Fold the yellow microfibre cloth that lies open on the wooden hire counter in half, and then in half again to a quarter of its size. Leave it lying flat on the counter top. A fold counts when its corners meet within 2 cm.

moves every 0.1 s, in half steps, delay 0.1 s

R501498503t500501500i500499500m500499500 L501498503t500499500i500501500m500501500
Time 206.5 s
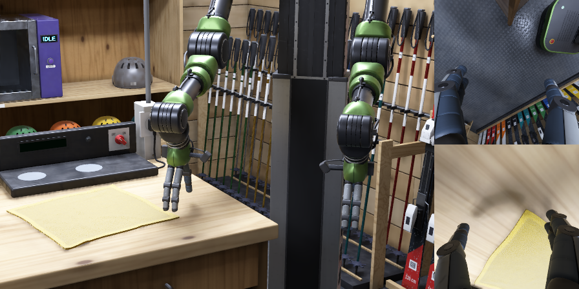C514 R473643693500600500472500404126t500425646i512574647m488574647e490557754 L579643662500600500528500596126t500575645i512426647m488426647e596557724

R495494497498508503500t500509500i500491500m500491500 L480494501496498502500t500491500i500509500m500509500
R485490483493518510500t500512500i500488500m500488500 L446490495491494503500t500488500i500512500m500512500
R469482467486536517500t500511499i500489499m500489499 L400484491482490505500t500489500i500511500m500511500
R456474454482550524500t500510499i500490499m500490499 L360478490478484507500t500489500i500511500m500511500
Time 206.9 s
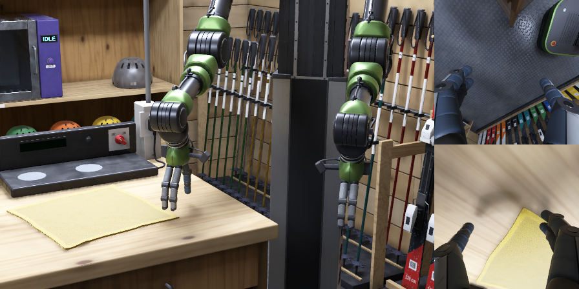C514 R471642691497600499467498406111t500435646i512563647m488563647e490556754 L574643661499600498526503597112t500565646i512436647m488436647e595557724

R445468449479564524500t500511500i500489500m500489500 L332470496476480510500t500499500i500501500m500501500
R442462447479572524500t500512500i500488500m500488500 L319464504476474515500t500492501i500506501m500506501
R440458450478578522500t500512500i500488500m500488500 L318462513479470517500t500497500i500503500m500503500
R442454454479582520500t500512500i500488500m500488500 L319458523481468521500
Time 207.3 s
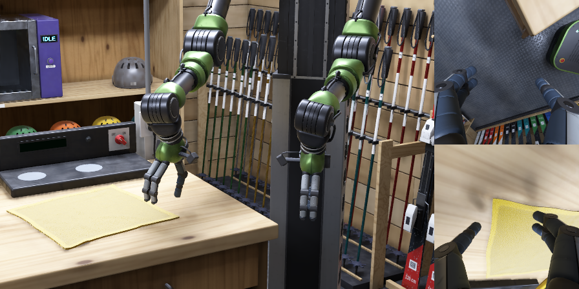C514 R462638682482598492439482423084t500449645i512550647m488550647e488555753 L548638660495599484514516598097t500557646i512443647m488443647e586556726

R443452459480588515500t500512500i500488500m500488500 L322454532484464523500t500498499i500503499m500503499
R444448465479594513500t500512500i500488500m500488500 L324450541489460527500t500495500i500503500m500503500
R445444471481600507500t500501500i500499500m500499500 L330446550496456528500t500484500i500511500m500511500
R447440474482604502500t500508499i500494499m500494499 L331440555500452532500t500496500i500503500m500503500
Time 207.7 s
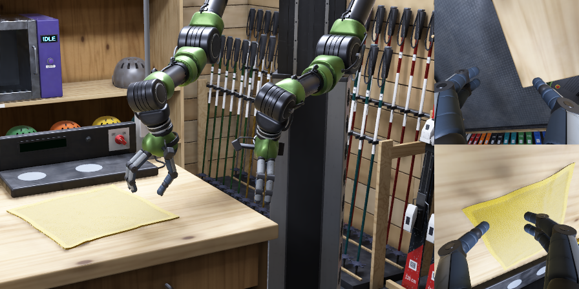C514 R452631675469595494412469463056t500463646i512536647m488536647e484553752 L519631665487596475492525597088t500553646i512447647m488447647e577556732

R446436476483608493500t500504500i500496500m500496500 L336432559505450532500t500504500i500498500m500498500
R448430477482610488500t500505500i500495500m500495500 L341424562508450534500
R447422479482608481500t500506499i500495500m500495500 L345416562510454536500
R446414480480600477500t500514497i500489498m500489498 L351410561509458537500t500502499
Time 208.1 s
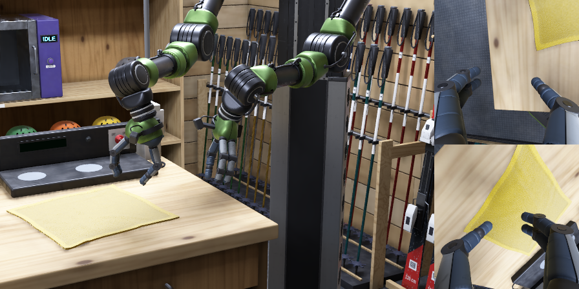C514 R443621671471596503407471521048t500467645i512532646m488532646e480551752 L492621674479594472463518591087t500553646i512448647m488448647e570556737

R439406483478586476500t500503500i500497500m500497500 L353404561505470535500
R435402485477570477500t500496502i500502501m500502501 L357400563499482533500
R436408491476552482500t500492502i500505501m500505501 L367404565494494527500
R441418494479536488500 L383414564490502522500
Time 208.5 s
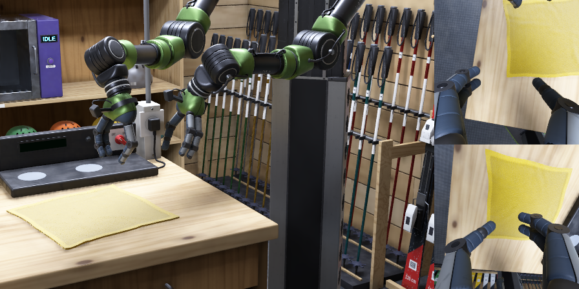C514 R434606668485599502425487564041t500471645i512529646m488529646e473549754 L468606684467589470446507584089t500554645i512447647m488447647e564555742

R458440498484522494500t500498500 L415436551490506515500
R476464501 L452462533
hold
hold
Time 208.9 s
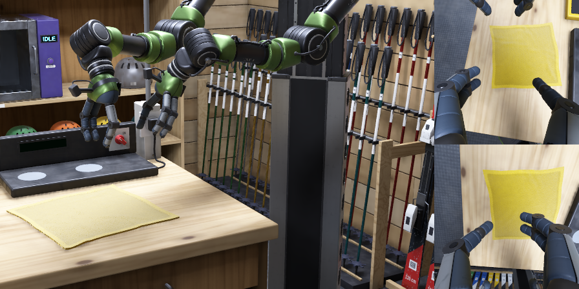C514 R426598668489599495433496574046t500468646i512531646m488531646e469549756 L454596692459585467447507584089t500554645i512447647m488447647e557552746

hold
hold
hold
hold
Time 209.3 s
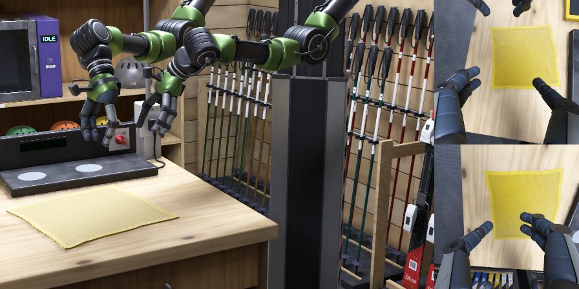C514 R426597667489599495433496574046t500468646i512531646m488531646e468549756 L454596692459585467447507585089t500554645i512447647m488447647e557552746

R504496505 L504496505
R506494506
L507496504
hold
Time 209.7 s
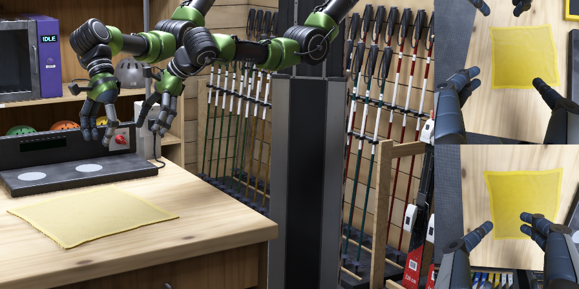C514 R426597668489599495433496574046t500468646i512531646m488531646e468549756 L454596692459585467447507585089t500554645i512447647m488447647e557552746

hold
R503498502
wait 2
R503504502e498500496 L503502502e498500496
R503514502e498512496 L503514502e498512496
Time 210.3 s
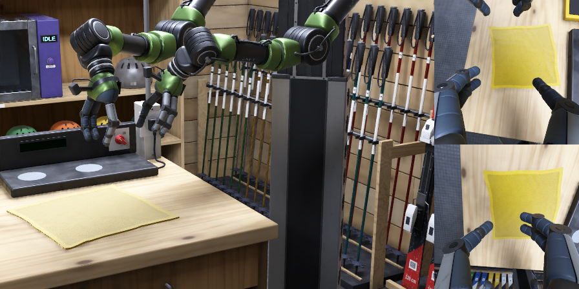C514 R426597668489599495433496574046t500468646i512531646m488531646e469549756 L454596692459585467447507585089t500554645i512447647m488447647e557552746

R503530502e498528496 L503530502e498528496
R503546502e498542496 L503548502e498542496
R503562502e498550496 L502562501e498550496
R503568502e498554496 L502568501e498554496
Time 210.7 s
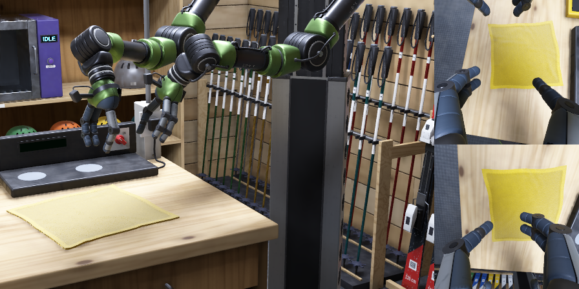C514 R427601668489599495433496574046t500468646i512531646m488531646e469553756 L455600692459585467447507585089t500554645i512447647m488447647e557557746

R503566502e498554496 L502566501e498554496
R503560502e498554496 L503560502e498554496
R503556502e498552496 L503556502e498554496
R503554502e498552496 L503554502e498554496
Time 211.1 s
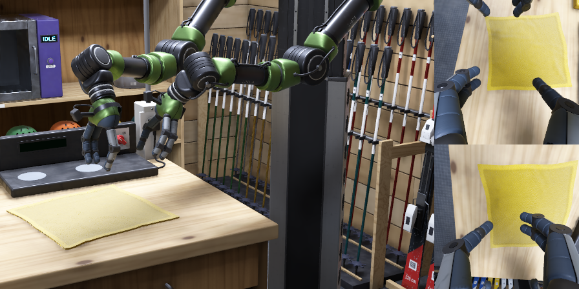C514 R427613668489599495433496574046t500468646i512531646m488531646e469563756 L454612692459585467447507585089t500554645i512447647m488447647e557566746

R503556502e498552496 L503556502e498554496
R503554502e498552496 L503554502e498554496
R503554502e498552496 L503554502e498554496
R503552502e498552496 L503554502e498554496
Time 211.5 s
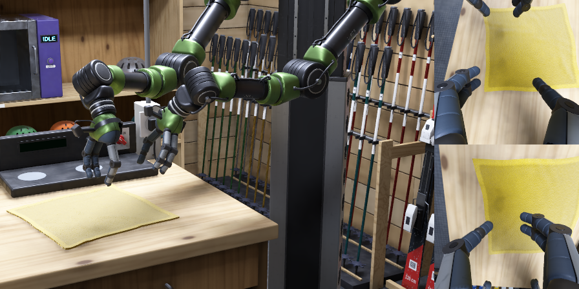C514 R427623668489599495433496574046t500468646i512531646m488531646e469572756 L454621692459585467447507585089t500554645i512447647m488447647e557575746

R503554502e498552496 L503556502e498554496
R503550502e498552496 L503552502e498554496
R502542501e496550495 L503542502e498552496
R502526501 L504526501
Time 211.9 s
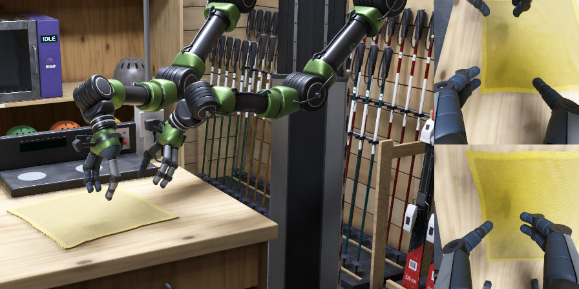C514 R427632668489599495433496574046t500468646i512531646m488531646e469581756 L454630692459585467447507585089t500554645i512447647m488447647e557585746

hold
hold
L503498502
hold
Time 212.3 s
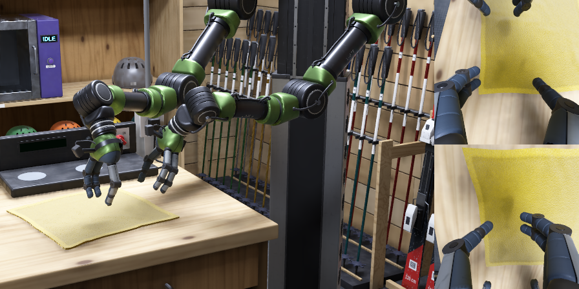C514 R426634668489599495433496574046t500468646i512531646m488531646e468586756 L455633692459585467447507585089t500554645i512447647m488447647e557589746

hold
L502504501
L500528500499498502500
L500554500499496502500
L499572502499494502500
